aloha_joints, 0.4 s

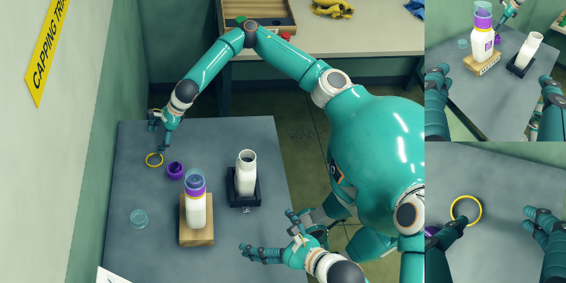R joints 120 86 -94 98 -101 58 -48, 647 -355 852, 48 -6 -88, 2 -100 8, 81, tips 0 -50 146, 12 49 147, -12 49 147. L joints 57 67 14 124 -73 76 -97, 463 164 1026, 31 -81 -49, -92 -39 7, 126, tips 0 75 145, 12 -74 147, -12 -74 147. Torso joints 345. Camera 743 582 1939, -20 -61 -76, -96 29 1
[0.995, 1.164, 0.241, 2.162, -1.279, 1.324, -1.690, 1.00, 0.000, 0.075, 0.145, 0.012, -0.074, 0.147, -0.012, -0.074, 0.147, 2.090, 1.495, -1.646, 1.707, -1.762, 1.011, -0.830, 0.64, 0.000, -0.050, 0.146, 0.012, 0.049, 0.147, -0.012, 0.049, 0.147, 0.345]

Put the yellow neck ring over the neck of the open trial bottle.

[0.998, 1.166, 0.241, 2.163, -1.279, 1.325, -1.688, 1.00, 0.000, 0.075, 0.145, 0.012, -0.074, 0.147, -0.012, -0.074, 0.147, 2.168, 1.256, -1.636, 1.350, -1.427, 1.278, -0.759, 0.65, 0.000, -0.050, 0.146, 0.012, 0.048, 0.147, -0.012, 0.049, 0.147, 0.344]
